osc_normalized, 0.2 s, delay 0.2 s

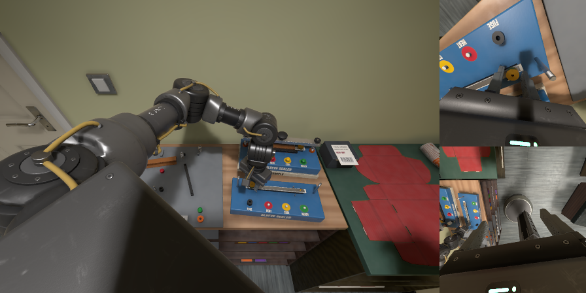R 370 -290 1365, 0 0 -100, -61 -79 0, 110. L 495 201 927, 0 0 -100, 8 100 0, 35. Head 40 49. Camera 110 50 1602, 51 42 -75, 64 -77 0

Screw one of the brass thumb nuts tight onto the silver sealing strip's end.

[0.000, 0.000, 0.000, 0.000, 0.000, 0.000, -1.00, 0.000, 0.000, 0.000, 0.000, 0.000, 0.000, 0.59, 0.000, 0.000]
